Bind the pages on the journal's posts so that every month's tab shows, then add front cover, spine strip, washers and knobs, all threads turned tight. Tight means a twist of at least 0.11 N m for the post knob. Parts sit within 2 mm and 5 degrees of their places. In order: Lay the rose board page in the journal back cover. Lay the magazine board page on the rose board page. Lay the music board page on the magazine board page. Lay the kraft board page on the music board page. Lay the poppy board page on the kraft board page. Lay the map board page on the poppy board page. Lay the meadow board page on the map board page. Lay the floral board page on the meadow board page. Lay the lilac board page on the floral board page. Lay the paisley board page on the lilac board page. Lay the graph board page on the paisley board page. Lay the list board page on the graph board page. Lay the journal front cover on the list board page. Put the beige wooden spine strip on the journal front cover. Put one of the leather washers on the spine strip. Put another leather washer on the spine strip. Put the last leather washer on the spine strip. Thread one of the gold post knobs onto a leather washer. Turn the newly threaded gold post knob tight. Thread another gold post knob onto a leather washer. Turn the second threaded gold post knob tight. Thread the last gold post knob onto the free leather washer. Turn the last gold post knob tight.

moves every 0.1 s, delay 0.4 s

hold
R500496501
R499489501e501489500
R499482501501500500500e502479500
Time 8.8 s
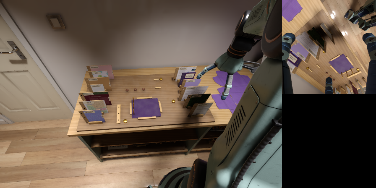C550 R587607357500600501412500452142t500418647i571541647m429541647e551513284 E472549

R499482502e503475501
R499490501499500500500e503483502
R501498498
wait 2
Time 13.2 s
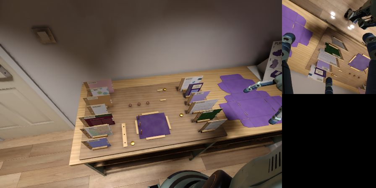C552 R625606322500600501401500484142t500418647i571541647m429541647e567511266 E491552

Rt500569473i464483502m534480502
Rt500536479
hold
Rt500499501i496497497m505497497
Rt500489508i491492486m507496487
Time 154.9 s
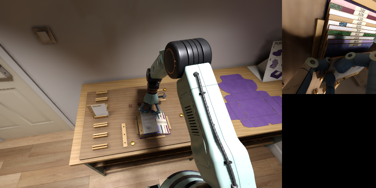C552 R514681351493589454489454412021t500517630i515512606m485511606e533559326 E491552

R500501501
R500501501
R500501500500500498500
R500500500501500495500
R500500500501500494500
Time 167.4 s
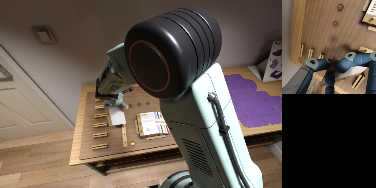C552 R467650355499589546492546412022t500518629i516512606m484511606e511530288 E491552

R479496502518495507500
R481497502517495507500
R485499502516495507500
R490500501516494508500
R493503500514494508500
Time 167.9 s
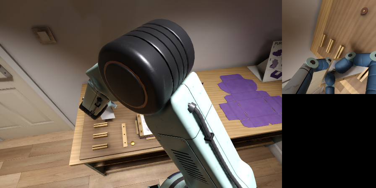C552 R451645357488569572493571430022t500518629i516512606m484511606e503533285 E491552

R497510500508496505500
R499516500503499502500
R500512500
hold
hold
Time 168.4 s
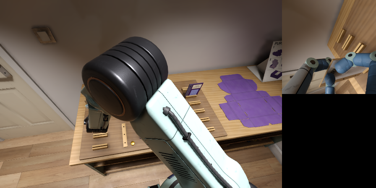C552 R444644358473543586487587453022t500518629i516512606m484511606e496540286 E491552

hold
hold
R500502501
R500505501500501501500
R500506501
R500506500
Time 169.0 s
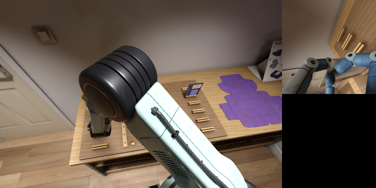C552 R443649358471540587486588455022t500518629i516512606m484511606e493544288 E491552

R500505500
R500505500
R500504500
hold
hold
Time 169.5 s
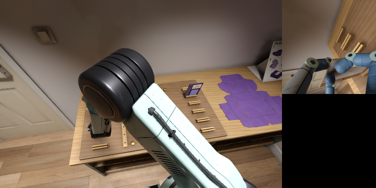C552 R443651358472540587485588455022t500518629i516512606m484511606e492546289 E491552

R500503499492500499500
R501506499485500498500
R501506499482500497500
R501507498482500497500
R500507497482500497500
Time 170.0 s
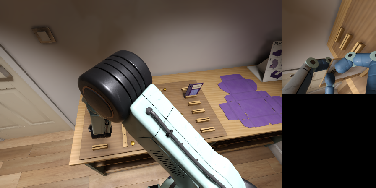C552 R443652358472540587485588455022t500518629i516512606m484511606e491547289 E491552

R500506497484500498500
R500503498490500499500
hold
hold
R500500499
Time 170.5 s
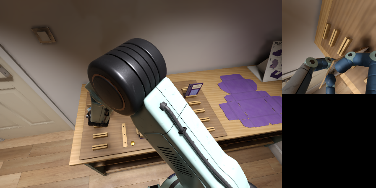C552 R444657358474564572489572432021t500516631i516511606m484512605e497541290 E491552

Rt500498502
Rt500470520
Rt500474515
R500499500499500500500t500480508
Rt500485502
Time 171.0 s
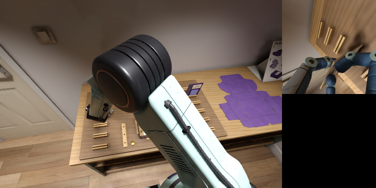C552 R443658357475570567489567426020t500514632i516511606m484513605e498541290 E491552

Rt500486501
Rt500488500
Rt500494499
Rt500500498
Rt500503498
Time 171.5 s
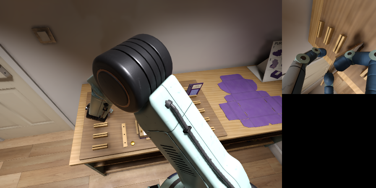C552 R443658357475571566489566425021t500482649i517510608m483510608e499540290 E491552

Rt500504497
Rt500504497
Rt500504497
R500499500t500504497
R501493499t500504497
R501487497t500504497
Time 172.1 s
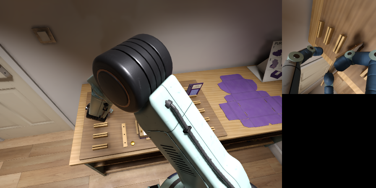C552 R443658357475571566489566425024t500478646i517510608m483510608e499540290 E491552

R500485496497497500500
R500488497493495499500t500501499
R499490498491494499500
R498492497491494499500
R499495498t500499501
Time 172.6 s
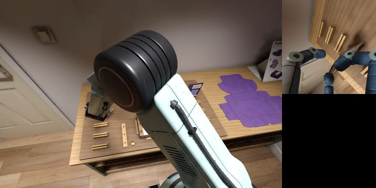C552 R443654356474571565490565425020t500484641i517510608m483510608e500538289 E491552

R500499499498498500500
R500500500t500499501
R500500500500500500500
hold
hold
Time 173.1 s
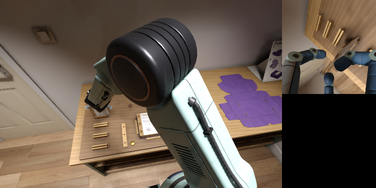C552 R443650354470579554498556417020t500484641i517510608m483510608e506533288 E491552

hold
hold
R501510501
R502519502
R502521502
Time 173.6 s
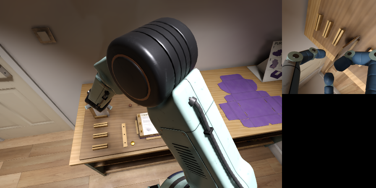C552 R443650354470579553498556417021t500484641i517510608m483510608e506533288 E491552

R501517502
R500513503
R500509504
R500506503
hold
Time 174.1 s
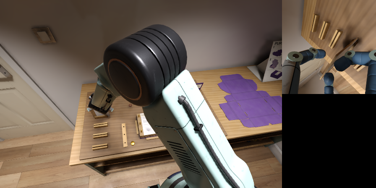C552 R444657355470579553498555417021t500484641i517510608m483510608e504537291 E491552

hold
hold
Rt500518496
Rt500523489
Rt500524485
Rt500522482
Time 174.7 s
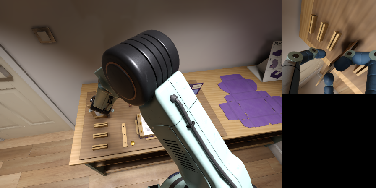C552 R443661356470579554498556417021t500484641i517510608m483510608e502540293 E491552

Rt500520481
Rt500520480
Rt500520480
Rt500520480
hold
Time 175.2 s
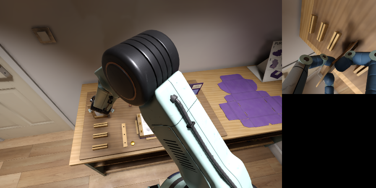C552 R443661357470579554498556417016t500508631i517511607m483511607e502540293 E491552

hold
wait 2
R501497499505502500500
R501491500512503501500
R500486500516504502500
R500483500517504503500
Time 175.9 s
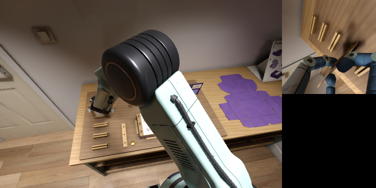C552 R443660357470578555497557418020t500512632i517514608m483514607e501540293 E491552

R501482501515505502500
R502483501511505500500
R505488500501505497500
R510493500490505494500
R515496499485505493500
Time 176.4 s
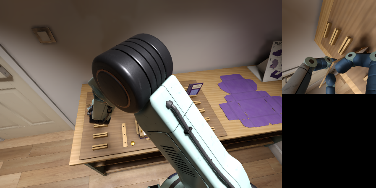C552 R444653358472561574490575435021t500515630i516512606m484512606e499540290 E491552

R519499498483505493500
R523501497483505494500
R527504497483504494500
R530506496483504494500
R533507496482504495500
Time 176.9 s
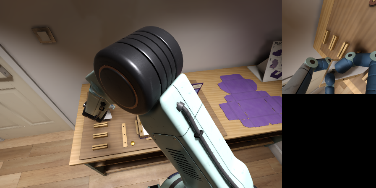C552 R449649358484570570490570429022t500517628i516512606m484511606e501536287 E491552

R535509496482504495500
R536509496482503496500
R535509496482503496500
R535509496482502496500
R534510497481502498500
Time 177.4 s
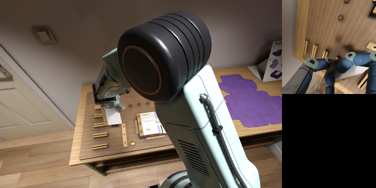C552 R466652356497589545490545411022t500517628i516512606m484511606e510531289 E491552

R534510498481502499500
R534511498481501500500
R533512498482500501500
R533514499481500501500
R532516500482500502500
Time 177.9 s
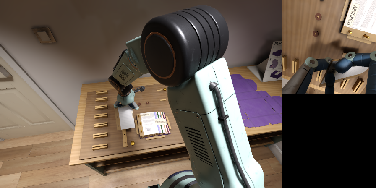C552 R485658353503599514487514402022t500517628i516512606m484511606e518532296 E491552

R532518500482500503500
R530519499482500503500
R526520499482500504500
R521520500483500504500
R513520500488500503500
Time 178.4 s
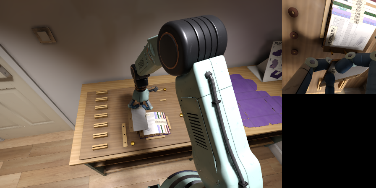C552 R502665352501598480487480403022t500517628i516512606m484511606e526539309 E491552

R505519500495500502500
R501512499
R500504500500500500500
hold
hold
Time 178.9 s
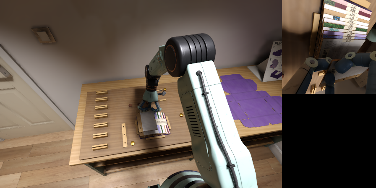C552 R513676351495588454490453412022t500517628i516512606m484511606e532555323 E491552

R499488500502500499500
R496477500505500498500
R490476500510500497500
R483481500515500495500
R476482501518500495500
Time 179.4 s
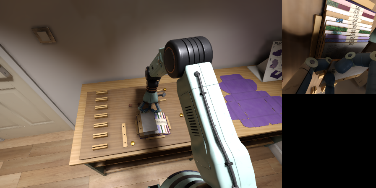C552 R513677351494588454490453412022t500517628i516512606m484511606e532557324 E491552

R472483501518499496500
R470484500518499497500
R469484501518500497500
R467484501519499498500
R467486501519499499500
